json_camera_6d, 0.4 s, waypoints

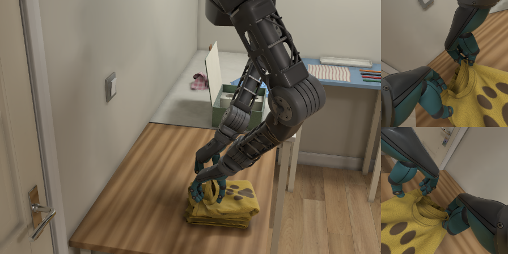R 65 171 1627, 8 88 46, -97 17 -16, 0, tips 13 49 120, 21 57 126, 3 59 126, -12 50 122. L 62 223 1523, 0 90 44, 92 17 -35, 45, tips 15 -17 124, 21 -77 125, 4 -76 125, -13 -77 122. Base. Camera 965, 2 -90 -44
{"right": {"position": [0.065, 0.171, 1.627], "rotation": [0.217, 0.434, -0.874, -0.973, 0.169, -0.157], "gripper": 0.000, "thumb": [0.013, 0.049, 0.120], "index": [0.021, 0.057, 0.126], "middle": [0.003, 0.059, 0.126], "ring": [-0.012, 0.050, 0.122]}, "left": {"position": [0.062, 0.223, 1.523], "rotation": [0.386, -0.403, 0.830, 0.923, 0.167, -0.348], "gripper": 0.045, "thumb": [0.015, -0.017, 0.124], "index": [0.021, -0.077, 0.125], "middle": [0.004, -0.076, 0.125], "ring": [-0.013, -0.077, 0.122]}, "base": [0.000, 0.000, 0.000]}

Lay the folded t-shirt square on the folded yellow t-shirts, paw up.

{"right": {"position": [0.065, 0.171, 1.627], "rotation": [0.220, 0.434, -0.873, -0.972, 0.170, -0.160], "gripper": 0.000, "thumb": [0.019, 0.074, 0.105], "index": [0.020, 0.034, 0.115], "middle": [0.005, 0.046, 0.120], "ring": [-0.012, 0.050, 0.122]}, "left": {"position": [0.065, 0.226, 1.521], "rotation": [0.381, -0.403, 0.832, 0.924, 0.169, -0.342], "gripper": 0.050, "thumb": [0.015, -0.014, 0.124], "index": [0.021, -0.079, 0.125], "middle": [0.004, -0.079, 0.125], "ring": [-0.013, -0.079, 0.122]}, "base": [0.000, -0.001, 0.000]}
